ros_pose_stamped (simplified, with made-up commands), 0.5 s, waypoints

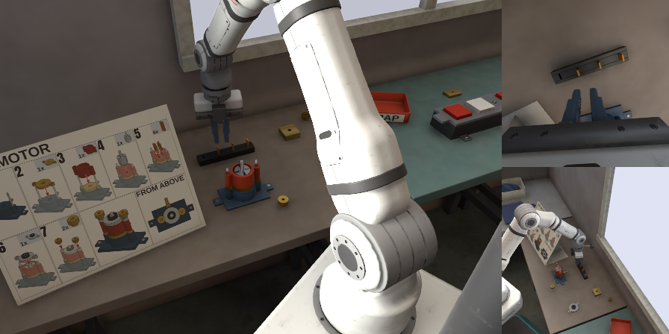R 560 -190 88, 0 0 -100, -68 -74 0, 14. Camera -44 389 698, 50 -57 -65, -77 -64 -3
pose: {position: {x: 0.5602, y: -0.1904, z: 0.0882}, orientation: {x: -0.932, y: 0.362, z: 0.002, w: 0.000}}
gripper: {position: 0.0139}

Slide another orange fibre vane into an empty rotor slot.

pose: {position: {x: 0.5819, y: -0.1971, z: 0.0487}, orientation: {x: -0.968, y: 0.250, z: 0.001, w: 0.000}}
